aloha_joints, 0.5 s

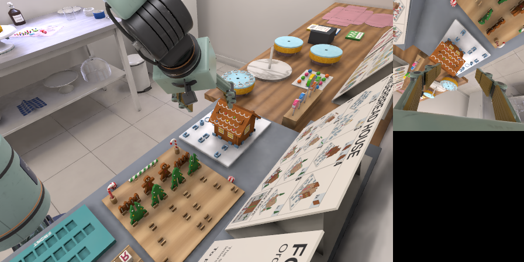R joints 55 31 113 57 39 43, 605 -506 1084, 53 16 -83, -53 83 -18, 109. Torso joints 160. Base. Camera 178 -880 1494, 52 53 -67, 67 -74 -6
[0.953, 0.541, 1.975, 0.987, 0.675, 0.752, 0.62, 0.160, 0.000, 0.000, 0.000]

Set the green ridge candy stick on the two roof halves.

[0.972, 0.555, 1.924, 0.686, 0.826, 0.347, 0.14, 0.160, 0.000, 0.000, 0.000]
